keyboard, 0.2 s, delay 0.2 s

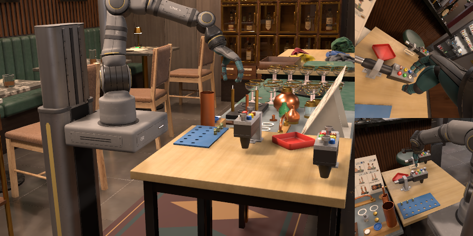R 180 257 1501, 0 100 0, 69 0 -72, 44, tips 13 11 105, 20 68 105, 5 68 105. Base. Camera 488, -1 25 97, 100 3 0

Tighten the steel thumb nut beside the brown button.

-
